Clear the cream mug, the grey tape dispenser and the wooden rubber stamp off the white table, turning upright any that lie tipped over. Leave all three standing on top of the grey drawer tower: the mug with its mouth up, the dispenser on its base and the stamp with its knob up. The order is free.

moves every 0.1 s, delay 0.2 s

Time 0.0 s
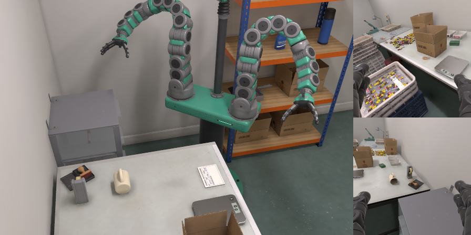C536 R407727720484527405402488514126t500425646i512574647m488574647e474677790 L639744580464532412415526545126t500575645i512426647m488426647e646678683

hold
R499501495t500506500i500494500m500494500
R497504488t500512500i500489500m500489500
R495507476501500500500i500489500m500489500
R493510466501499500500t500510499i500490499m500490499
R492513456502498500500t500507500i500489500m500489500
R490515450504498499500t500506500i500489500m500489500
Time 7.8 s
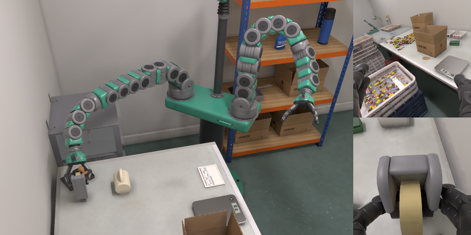C536 R380806544516571432403499477051t500465645i512534646m488534647e405747641 L639744580464532412414526545126t500575645i512426647m488426647e646678683

R494459541507491511500
R494461543509489513500
R493467546510488514500
R494472548510488514500
R492475550510488514500
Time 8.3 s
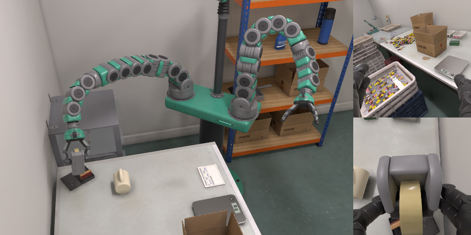C536 R377785564512580442408487463051t500465645i512534646m488534647e408720652 L639744580464532412414526545126t500575645i512426647m488426647e646678683

R492482552510488514500
R493485552510488514500
R493489553510488514500
R493491554510489514500
R492494555511489514500
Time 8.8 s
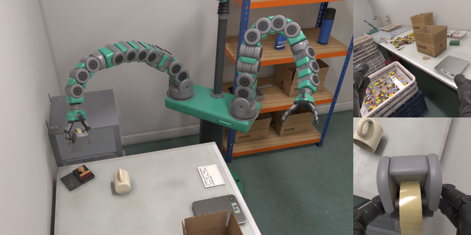C536 R374776590501590457423473442051t500465645i512534646m488534647e416700663 L639744580464532412414526545126t500575645i512426647m488426647e646678683

R493495554511488514500
R492497554511488514500
R493497554510488514500
R493498554510488514500
R494498554511489514500
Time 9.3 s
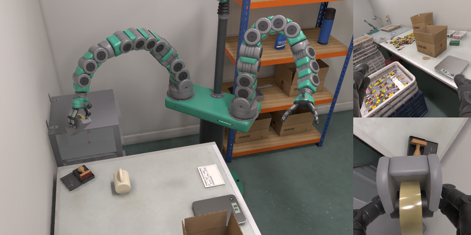C536 R370776619485595471445468423051t500465645i512534646m488534647e427687673 L639744580464532412414527545126t500575645i512426647m488426647e646678683

R493497554511489515500
R493498555511488515500
R493499555511488514500e520492517
R494498554511489514500
R493500554511489514500
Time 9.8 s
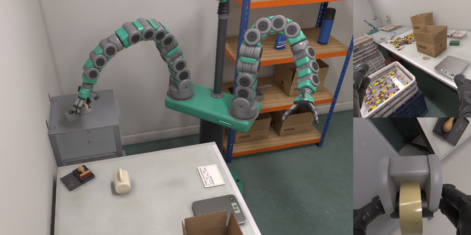C536 R366775647466592481471470409051t500465645i512534646m488534647e438680683 L639744580464531412415526545126t500575645i512426647m488426647e646678683

R494502554510489514500
R493503555510489514500
R493504554511489515500
R493506554511489515500
R493511554510489514500
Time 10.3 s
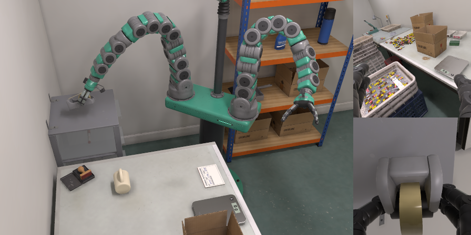C536 R362777676447584487496482402051t500465645i512534646m488534647e445677697 L639744580464531412415526545126t500575645i512426647m488426647e646678683

R493514554509489513500
R494517550508492510500
R495518543506495507500
R495519532503497504500
R497520522
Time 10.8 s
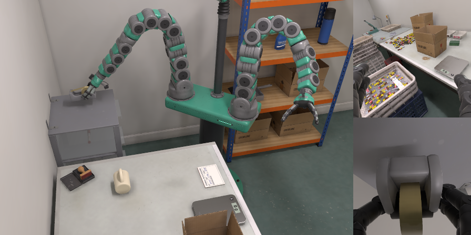C536 R358785703432572488515498401051t500465645i512534646m488534647e442681714 L639744580464532412415526545126t500575645i512426647m488426647e646678683

R499518512
R501514505
R501506500
hold
hold
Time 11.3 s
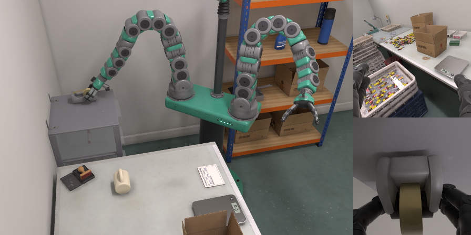C536 R357794711431571488517500401051t500465645i512534646m488534647e435688721 L639744580464532412415526545126t500575645i512426647m488426647e646678683

R500498500
R500499500500500501500
R500501500
R500503500
R500504500
R501505500
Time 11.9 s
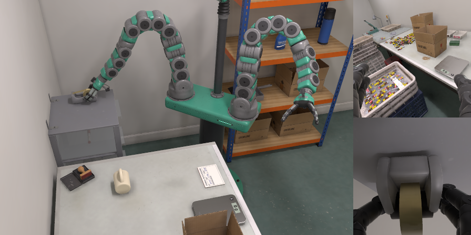C536 R357794711430571488517500401051t500465645i512534646m488534647e435689720 L639744580464532412415526545126t500575645i512426647m488426647e646678683

R501505500
R501505500
R500499500
hold
R500499500
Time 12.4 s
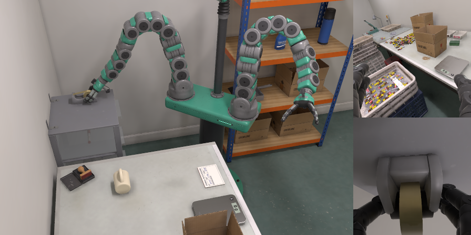C536 R357797711430570488517500401051t500465645i512534646m488534646e434691720 L639744580464532412415526545126t500575645i512426647m488426647e646678683

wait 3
R500500500t500527492i500478495m500477494
Rt500512497i500490498m500490498
Rt500499500i500500501m500500501
Rt500499500i500501500m500501500
Rt500499500i500502500m500502500
Rt500499500i500502500m500502500
Rt500497500i500504500m500504500
Rt500493500i500506500m500506500
Rt500495500
hold
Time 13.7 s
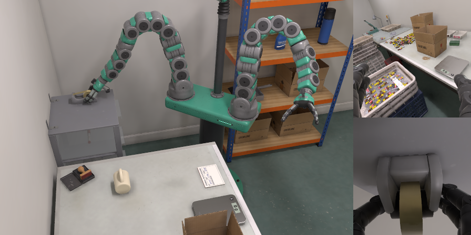C536 R357796711430571488517500401058t500462645i512537647m488537647e434690720 L639744580464532412415526545126t500575645i512426647m488426647e646678683

hold
hold
R504493501t500496500i500504500m500504500
R508483501t500493500i500507500m500507500
R513471499
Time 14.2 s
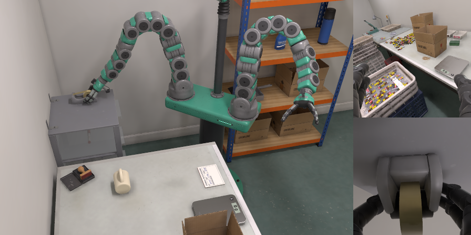C536 R357796711430571488517500401068t500457645i512542647m488542647e434690720 L639744580464532412415527545126t500575645i512426647m488426647e646678683

R516464494
R517461481499501499500
R516464467498502496500
R510473457495505492500
R506482454493507488500
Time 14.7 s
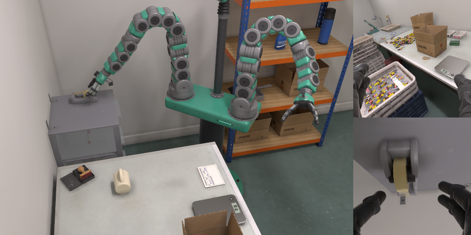C536 R365780706430571488516499401081t500450645i512548647m488548647e448680719 L639744580464532412414527545126t500575645i512426647m488426647e646678683

R503491456491509485500
R500494458490509485500
R499497459490509485500
R499499460490509484500
R498499460490509485500
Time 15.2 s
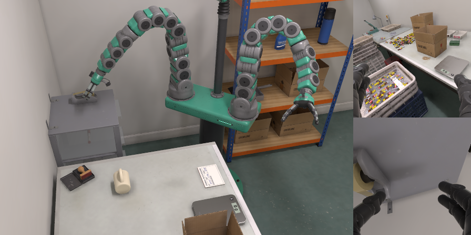C536 R367773684446583486500484401081t500450645i512549647m488549647e451673708 L639744580464532412415526545126t500575645i512426647m488426647e646678683

R498500461489509485500
R498501461489509485500
R497499461489509486500
R498500461490509485500e475508487
R498501461490509485500
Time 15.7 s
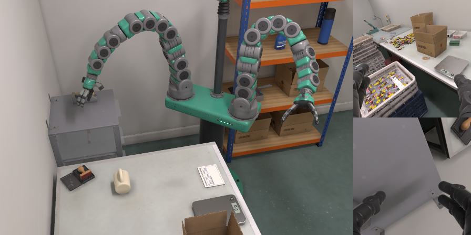C536 R368773663467592478477470407081t500450645i512549647m488549647e440674700 L639744580464532412415526545126t500575645i512426647m488426647e646678683

R498501461489509485500
R498503461489509485500
R497504462489509486500
R498507462489509486500
R498509462489509485500
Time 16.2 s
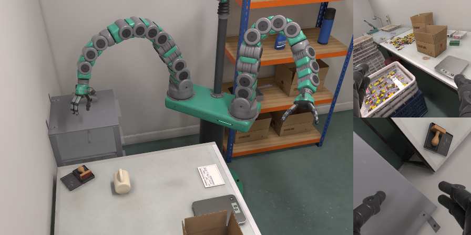C536 R367773642488593466453465419081t500450645i512549647m488549647e426679694 L639744580464532412415526545126t500575645i512426647m488426647e646678683

R498510463489510485500
R497514464489510485500
R498516464489510486500
R498522467490509485500
R498525469489509486500
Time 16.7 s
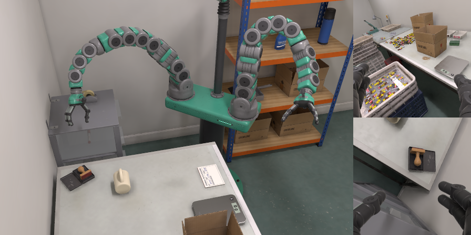C536 R367778622505587451431467435081t500450645i512549647m488549647e412690689 L639744580464532412415526545126t500575645i512426647m488426647e646678683

R497529473489510486500
R498533475490511486500
R499535475490510485500
R500539475490510486500
R500538477492508490500
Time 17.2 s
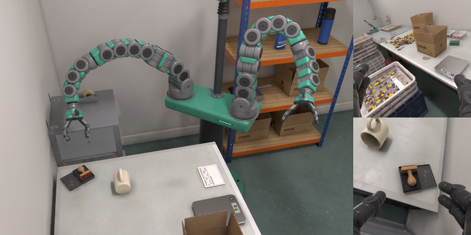C536 R366792606517574435415478453081t500450645i512549647m488549647e400708685 L639744580464532412415526545126t500575645i512426647m488426647e646678683

R501535480495505494500
R502528485497503497500
R502518490
R500510496
R500504499
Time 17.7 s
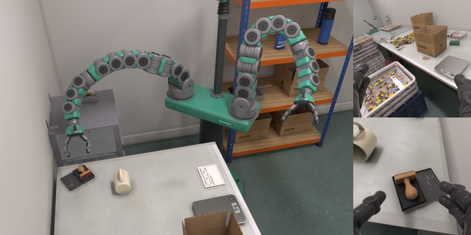C536 R367808595521564426408487462081t500450645i512549647m488549647e394727679 L639744580464532412414526545126t500575645i512426647m488426647e646678683

hold
hold
R500505499500502500500t500505500i500497500m500498500
R501510497500505500500t500511500i500492500m500492500
R503516495500509500500t500512500i500488500m500488500
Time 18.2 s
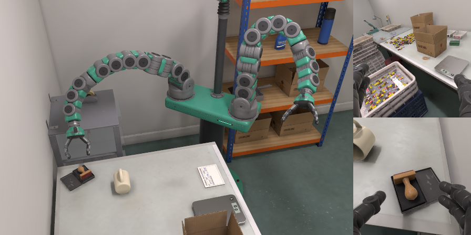C536 R367810595520564426408486463081t500450645i512549647m488549647e394729678 L639744580464532412415526545126t500575645i512426647m488426647e646678683

R504521493501511500500t500500501i500499500m500499500
R504524490501508500500t500507500i500493500m500493500
R502524489t500501500i500498500m500498500
R501522490t500504500i500495500m500495500
R501518492t500506499i500495499m500495499
